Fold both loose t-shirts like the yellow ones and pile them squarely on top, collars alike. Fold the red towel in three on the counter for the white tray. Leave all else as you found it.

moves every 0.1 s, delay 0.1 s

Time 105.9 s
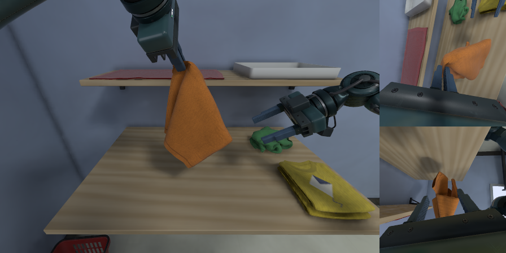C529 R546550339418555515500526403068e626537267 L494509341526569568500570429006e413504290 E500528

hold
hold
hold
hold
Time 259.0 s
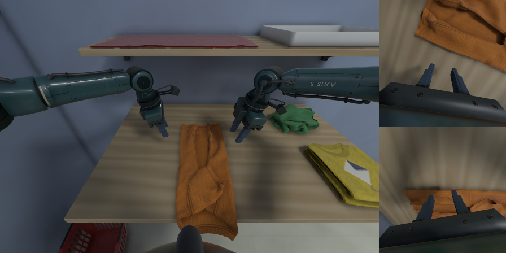C539 R540589350480598508513511401043e603521293 L476590357521597514517510402041e407531301 E500538

R500500508499506501500
R500500504
hold
hold
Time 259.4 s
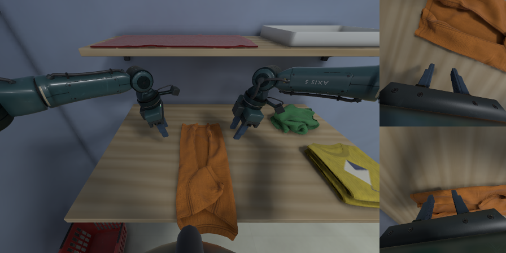C539 R541589354479597508503509400043e601522294 L476590357521597514517510402041e407531301 E500538

R497501501 L501501501500501500500
R493503503501500499497 L502502502501502501500
R489505506502501499500 L503504504501502501500
R486506508e487498508 L504506505502503501500
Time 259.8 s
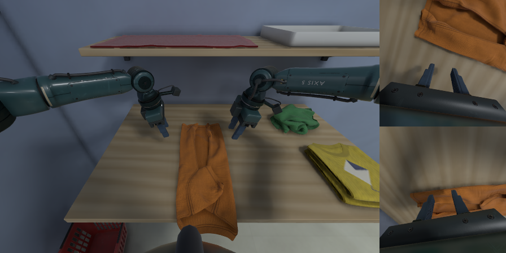C539 R539590354480597509503510401040e600522295 L476590358520597514515511402041e408531301 E500538

R483507509502501500500 L506507506502503501500
R480508510503501499500 L507508507503504502497
R479509510504501499500 L506508507503504502500
R479508511504501499497 L506508507503504502500
